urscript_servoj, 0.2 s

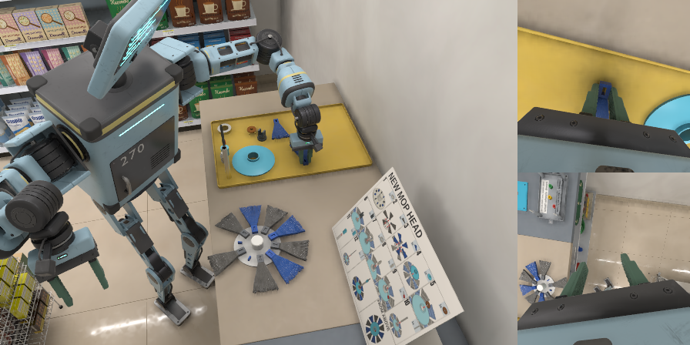R joints 135 73 -89 111 -90 104 -121, 437 -423 356, 32 -14 -94, -39 -92 0, 60. L joints 107 69 -113 101 -94 68 -12, 433 424 22, 0 -1 -100, -70 -72 1, 19. Torso joints 478. Base. Camera 966 -489 1073, -44 53 -73, 80 60 -5
servoj([2.3621, 1.2686, -1.5465, 1.9346, -1.5626, 1.8170, -2.1114]) # right
rq_move(115) # right
servoj([1.8641, 1.2099, -1.9641, 1.7677, -1.6425, 1.1881, -0.2008]) # left
rq_move(210) # left
set_torso([0.478])
set_base([0.000, 0.000, 0.0000])

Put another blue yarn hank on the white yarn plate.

servoj([2.3619, 1.2699, -1.5466, 1.9350, -1.5626, 1.8167, -2.1122]) # right
servoj([1.9219, 1.2273, -1.9218, 1.8357, -1.6311, 1.2797, -0.0874]) # left
rq_move(229) # left
set_base([0.000, 0.000, 0.0001])
